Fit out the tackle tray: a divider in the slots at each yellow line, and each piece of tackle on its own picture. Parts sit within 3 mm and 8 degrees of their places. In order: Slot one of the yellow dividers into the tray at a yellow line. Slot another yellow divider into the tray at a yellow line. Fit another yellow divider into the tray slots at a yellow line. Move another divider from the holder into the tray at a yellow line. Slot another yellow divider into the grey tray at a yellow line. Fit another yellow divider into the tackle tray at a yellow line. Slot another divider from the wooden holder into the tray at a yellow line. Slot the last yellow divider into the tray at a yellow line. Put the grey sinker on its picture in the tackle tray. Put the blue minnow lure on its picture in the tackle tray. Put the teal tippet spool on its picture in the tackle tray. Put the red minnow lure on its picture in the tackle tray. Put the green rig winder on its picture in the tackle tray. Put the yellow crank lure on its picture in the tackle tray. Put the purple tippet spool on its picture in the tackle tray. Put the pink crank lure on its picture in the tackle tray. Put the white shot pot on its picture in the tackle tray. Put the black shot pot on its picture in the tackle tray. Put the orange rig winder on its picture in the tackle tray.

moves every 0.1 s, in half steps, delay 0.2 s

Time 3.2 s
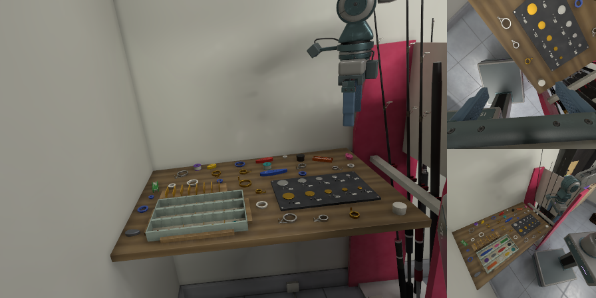C521 R570553408500600500550500587110e642464367

hold
B502500504
B506500515
B511500530
R496500499 B517501546
B522501558
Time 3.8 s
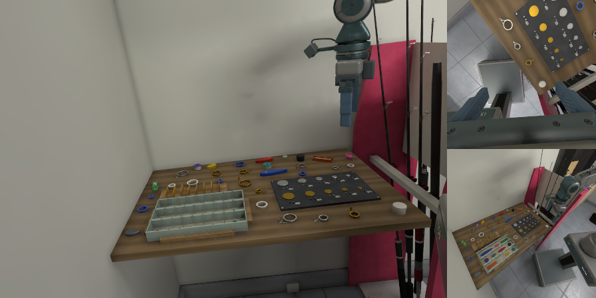C521 R565553408500600500546500589110e638464369

B526502567
B528502572
R498500500 B529502576
B529502574
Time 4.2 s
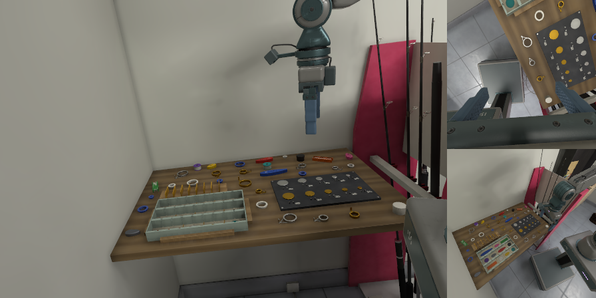C521 R542553402500600500532500595110e624464375

B528502571
B525502564
B521501554
R502500500 B516501541
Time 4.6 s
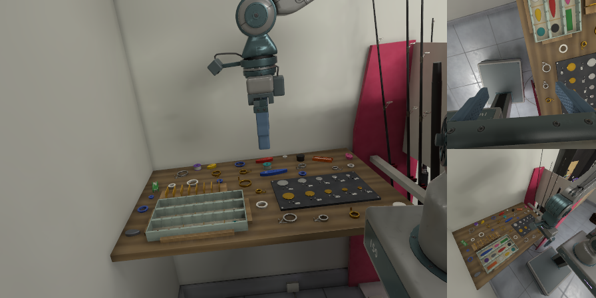C521 R511553388500600500508500600110e595464381

B511501527
B506500513
R503500503 B508500498
B519500485
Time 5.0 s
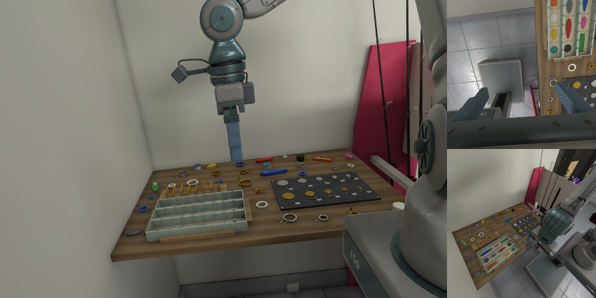C521 R501553381500600500499500600110e584464382

B536499472
B549499462
B555498458
B555498460
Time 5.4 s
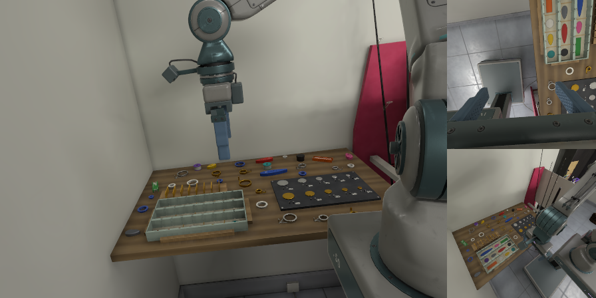C521 R495553385500600500504500600110e579464382

R502498500 B549498464
B537499474
B520500485
hold
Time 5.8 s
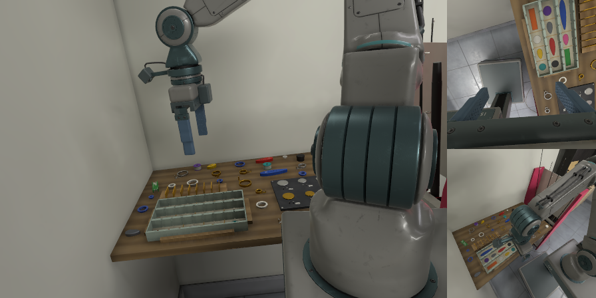C521 R478553398500600500516500599110e561464384

hold
R500500498
hold
hold
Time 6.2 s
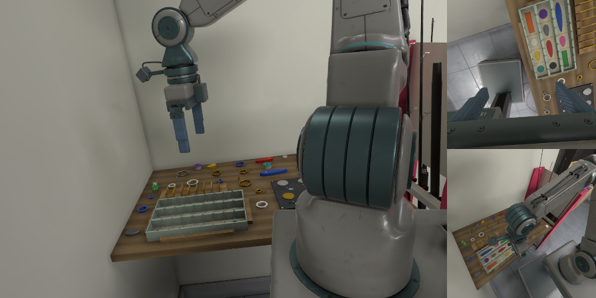C521 R478553398500600500517500599110e560464384

hold
hold
R497502503500504500500
R495510513498516501500
